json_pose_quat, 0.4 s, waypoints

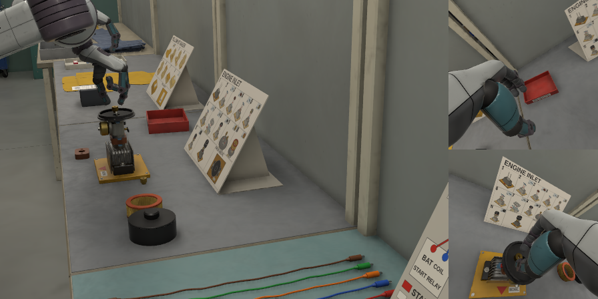R 591 -65 221, 0 2 -100, 93 -38 -1, 8, tips 22 38 153, 24 78 155, 9 55 82. L 607 360 314, 0 0 -100, -100 0 0, 70, tips 21 -13 153, 34 -103 155, 9 -103 154. Base. Camera 382 -1827 628, 28 91 -31, 95 -31 -3
{"right": {"position": [0.591, -0.065, 0.221], "rotation": [0.009, -0.830, -0.557, -0.007], "gripper": 0.008, "thumb": [0.022, 0.038, 0.153], "index": [0.024, 0.078, 0.155], "middle": [0.009, 0.055, 0.082]}, "left": {"position": [0.607, 0.360, 0.314], "rotation": [0.001, -0.707, 0.707, 0.003], "gripper": 0.070, "thumb": [0.021, -0.013, 0.153], "index": [0.034, -0.103, 0.155], "middle": [0.009, -0.103, 0.154]}, "base": [0.000, 0.000, 0.000]}

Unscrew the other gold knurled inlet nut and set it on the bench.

{"right": {"position": [0.592, -0.064, 0.221], "rotation": [-0.005, -0.990, -0.143, -0.001], "gripper": 0.010, "index": [0.024, 0.079, 0.155], "middle": [0.009, 0.054, 0.091]}, "left": {"rotation": [0.000, -0.707, 0.707, 0.000], "thumb": [0.022, -0.012, 0.153]}}
